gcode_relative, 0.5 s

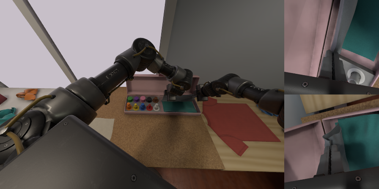R 743 -60 925, 46 25 -85, -75 -41 -52, 2. L 644 118 924, 46 25 -85, -75 -41 -52, 2. Base. Head 30 47. Camera 119 40 1462, 59 34 -73, 50 -87 0

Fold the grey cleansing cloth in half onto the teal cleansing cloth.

T1 G91 G1 X25.3 Y13.1 Z25.8 A-0.5 B0.9 C0.1 S0.0
T2 G91 G1 X25.9 Y14.2 Z25.1 A-0.6 B0.9 C0.0 S0.0
